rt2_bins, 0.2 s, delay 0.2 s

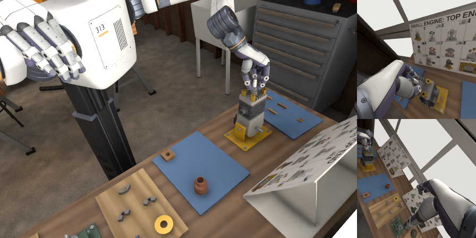R 292 -345 495, 0 0 -100, 100 0 0, 96, tips 15 -12 123, 21 106 124, 4 106 125, -13 107 122, -28 104 102. L 586 72 226, 5 -19 -98, -96 -28 0, 3, tips 15 -34 124, 15 -62 125, 7 -44 67, -10 -40 60, -21 -39 54. Base. Camera 659 -577 668, -37 65 -67, 91 41 -10

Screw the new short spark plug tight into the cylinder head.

0 128 128 128 128 128 128 0 128 128 128 128 128 128 128 128 128 128 128 128 128 128 128 128 128 128 127 127 113 255 128 128 128 128 128 128 128 127 126 128 128 127 128 128 127 128 128 128
